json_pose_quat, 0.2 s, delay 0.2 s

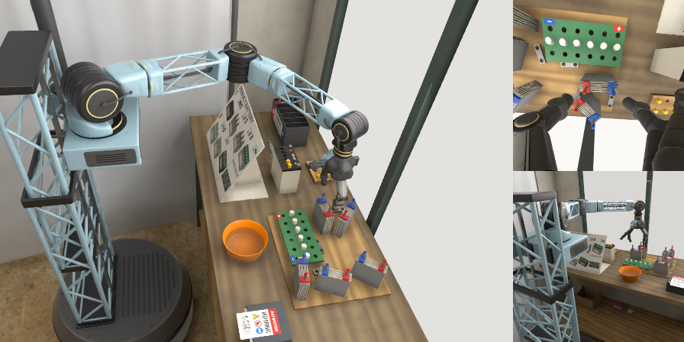R 782 -182 185, -1 1 -100, -3 100 1, 88, tips 0 -57 176, 30 125 157, 0 54 178, -30 124 157. Base. Camera 257 -1062 1168, 20 70 -68, 97 -21 8
{"arm": {"position": [0.782, -0.182, 0.185], "rotation": [0.003, 0.017, -1.000, -0.003], "gripper": 0.088, "thumb": [0.000, -0.057, 0.176], "index": [0.030, 0.125, 0.157], "middle": [0.000, 0.054, 0.178], "ring": [-0.030, 0.124, 0.157]}, "base": [0.000, 0.000, 0.000]}

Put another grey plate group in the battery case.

{"arm": {"position": [0.782, -0.184, 0.182], "rotation": [0.001, 0.017, -1.000, 0.000], "gripper": 0.089, "index": [0.030, 0.124, 0.157], "middle": [0.000, 0.055, 0.178]}, "base": [0.000, 0.000, -0.001]}
